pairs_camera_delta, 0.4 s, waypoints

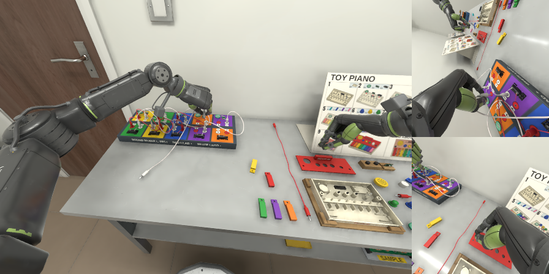R 358 22 469, -36 70 61, -3 -67 75, 0, tips 13 39 123, 18 49 125, 6 43 69, -10 41 61, -21 40 55. L -7 -94 601, 15 28 95, -97 -13 19, 0, tips 15 -37 124, 16 -58 125, 7 -45 63, -10 -43 56, -22 -41 51. Base. Head 6 42. Camera 465, 0 -74 -67

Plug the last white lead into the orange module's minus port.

R: position x=-17 y=-1 z=+1 rotation rx=-0.1 ry=-3.2 rz=-2.9 grip=+1 thumb thumb_x=+1 thumb_y=+4 thumb_z=+0 index index_x=+0 index_y=+1 index_z=+0 middle middle_x=+0 middle_y=+0 middle_z=-1 ring ring_x=+0 ring_y=+0 ring_z=+0 little little_x=+0 little_y=+0 little_z=+0 | L: position x=+9 y=-24 z=+73 rotation rx=+0.7 ry=-0.1 rz=-0.6 thumb thumb_x=+1 thumb_y=-13 thumb_z=-4 index index_x=+2 index_y=+14 index_z=-5 middle middle_x=+0 middle_y=+0 middle_z=+0 ring ring_x=+0 ring_y=+1 ring_z=+0 little little_x=+1 little_y=+0 little_z=+1 | base forward=+0 left=+0 turn_left=+0.0
